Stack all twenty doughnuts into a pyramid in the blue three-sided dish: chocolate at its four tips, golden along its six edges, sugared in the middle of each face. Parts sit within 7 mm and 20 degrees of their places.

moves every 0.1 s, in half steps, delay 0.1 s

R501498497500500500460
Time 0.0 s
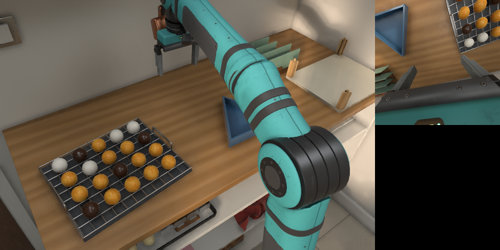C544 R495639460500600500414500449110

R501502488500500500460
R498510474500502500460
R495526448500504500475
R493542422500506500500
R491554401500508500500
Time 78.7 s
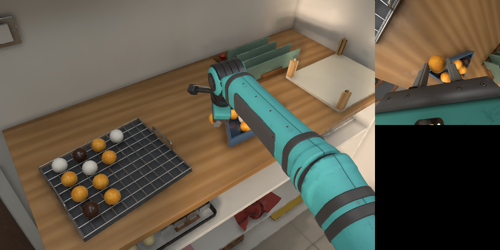C544 R531671442497591541497459591042

R595522577520502499500
R575528560515500499500
R546526536511500499500
R525522518
hold
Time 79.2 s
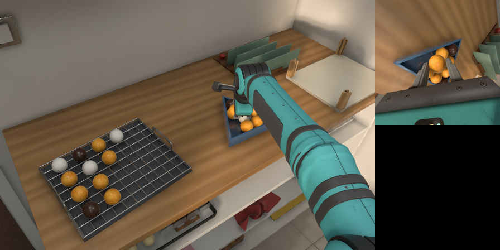C544 R545676454498587549497451587042

hold
hold
R499498498
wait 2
R499502498
R499520498502500499500
R499538498
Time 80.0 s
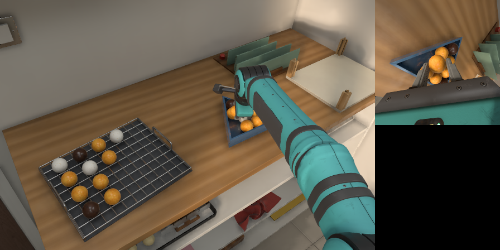C544 R545677454498587549498450587042

R499552498
R499554498
R499544498
R501532497
R501518497
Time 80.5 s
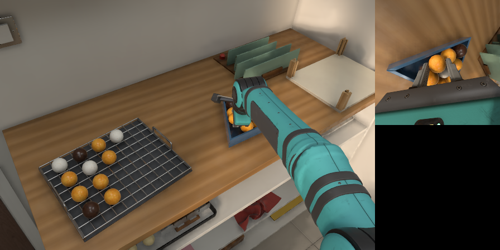C544 R545687454499587550497450587042

hold
hold
R501500497502502499506
hold
hold
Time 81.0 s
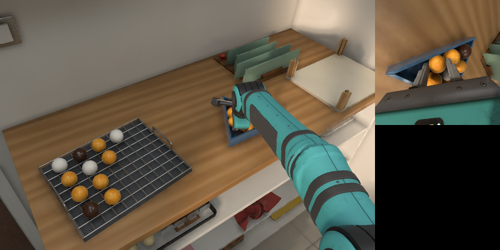C544 R545689454499586550498450586048

hold
hold
hold
R500492496
R497476486498498501500
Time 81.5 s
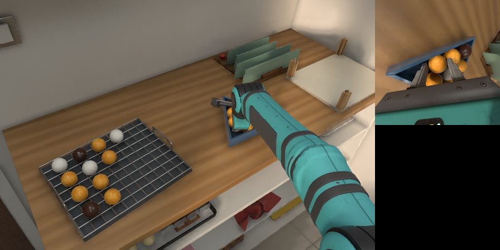C544 R545690454499586551498449586048

R489454472496498502500
R470432452495498503500
R448420439494500501500
R421420433491500500500
R402430434488500499505
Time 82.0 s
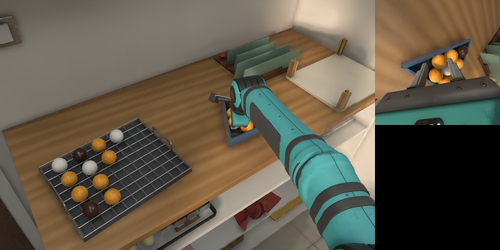C544 R540679447498588548498452588048

R386446438484498499500
R377456443484498499500
R373468447482498500500
R367474450483500502500
R365482454483500502500
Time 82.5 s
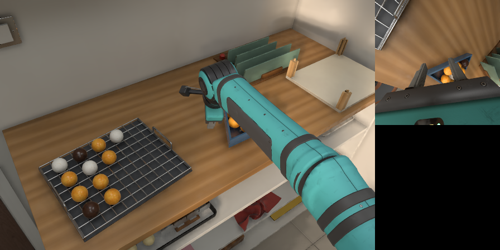C544 R516668435499592539497461592053

R364488457482498500500
R363494459482498500500
R362498462482498500500
R360502463482498500500
R360504466482498500500
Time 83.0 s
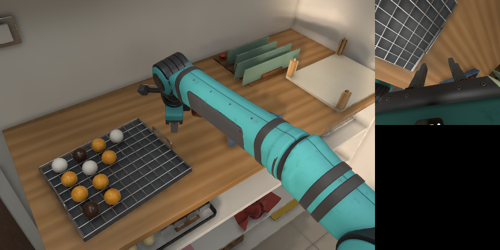C544 R490666427499596529497471596053

R360508466482498500500
R360510466482500500500
R361514467483500502500
R360516470483500502500
R361520472483498502500
